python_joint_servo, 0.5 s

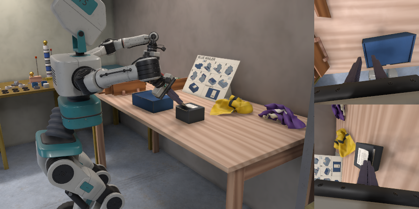R joints 115 56 -116 130 -127 62 -11, 526 -196 112, 70 9 -71, -70 -9 -71, 0. L joints 108 28 -96 54 -71 110 -142, 540 243 172, -21 -4 -98, 17 -99 0, 34. Torso joints 239. Base. Camera -198 -1457 536, 41 87 -29, 90 -43 -2
right.servo_j([2.010, 0.970, -2.021, 2.260, -2.221, 1.088, -0.190])
right.gripper.move(0.000)
left.servo_j([1.876, 0.483, -1.682, 0.947, -1.236, 1.921, -2.471])
left.gripper.move(0.034)
torso.move(0.239)
base.move(0.000, 0.000, 0.000)

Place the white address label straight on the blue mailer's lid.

right.servo_j([2.146, 0.940, -1.955, 2.172, -1.989, 1.116, -0.329])
left.servo_j([1.878, 0.483, -1.682, 0.948, -1.236, 1.922, -2.470])
